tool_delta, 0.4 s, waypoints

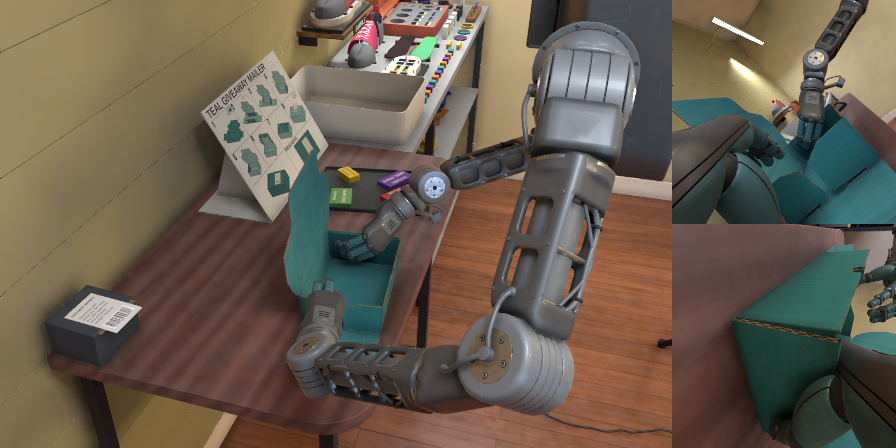R 11 871 1271, -76 55 34, -29 17 -94, 5, tips 16 39 123, 20 59 124, 4 58 125, -12 57 121. L -29 838 989, -11 77 62, -17 60 -78, 96, tips 15 9 124, 21 -103 125, 4 -104 125, -12 -104 122. Base. Camera 1741, -1 54 84, 100 2 0

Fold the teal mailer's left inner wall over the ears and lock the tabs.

R503502502502498501495t503517493i500493498m501494498r501497499 L499501498t500503499i500500500m500500500r500500500 B500500500
